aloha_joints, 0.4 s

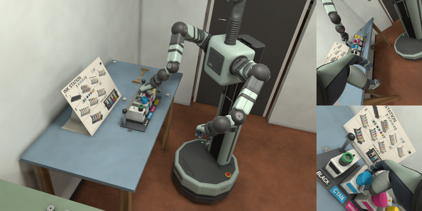R joints 122 -14 37 88 57 -6 41, 549 -53 942, 0 0 -100, 81 -59 0, 35, tips 12 14 105, 20 62 106, 5 62 106, -9 36 48. L joints 137 44 -16 73 -35 -73 -98, 454 429 1011, 0 0 -100, 0 100 0, 39, tips 13 -14 105, 20 -65 105, 5 -65 105, -8 -34 56. Torso joints 759. Base. Camera 1070 1144 1864, -37 -72 -59, -91 41 7
[2.397, 0.769, -0.274, 1.268, -0.606, -1.269, -1.716, 0.48, 0.013, -0.014, 0.105, 0.020, -0.065, 0.105, 0.005, -0.065, 0.105, -0.008, -0.034, 0.056, 2.128, -0.245, 0.652, 1.535, 1.002, -0.111, 0.722, 0.44, 0.012, 0.014, 0.105, 0.020, 0.062, 0.106, 0.005, 0.062, 0.106, -0.009, 0.036, 0.048, 0.759, 0.000, 0.000, 0.000]

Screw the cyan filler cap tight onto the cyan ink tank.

[2.395, 0.770, -0.272, 1.266, -0.605, -1.270, -1.716, 0.47, 0.013, -0.014, 0.105, 0.020, -0.065, 0.105, 0.005, -0.065, 0.105, -0.008, -0.034, 0.056, 2.223, -0.024, 0.538, 1.791, 0.496, 0.188, 0.054, 0.61, 0.012, 0.009, 0.105, 0.020, 0.069, 0.106, 0.005, 0.070, 0.105, -0.009, 0.035, 0.053, 0.759, 0.000, 0.000, 0.000]
